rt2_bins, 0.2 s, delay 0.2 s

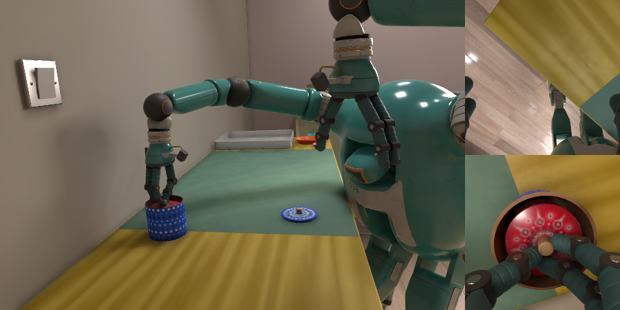R 665 -204 972, 7 6 -100, 82 57 9, 1, tips 0 -9 145, 12 16 147, -12 3 144. L 452 229 1136, 0 0 -100, 0 -100 0, 126, tips 0 75 145, 12 -74 147, -12 -74 147. Base. Camera 895 648 1268, -45 -87 -22, -88 47 -6

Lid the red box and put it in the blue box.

0 128 128 127 128 128 128 255 128 128 128 128 128 128 128 128 128 128 128 128 128 128 128 0 128 128 128 128 128 128 128 128 128 128 128 128
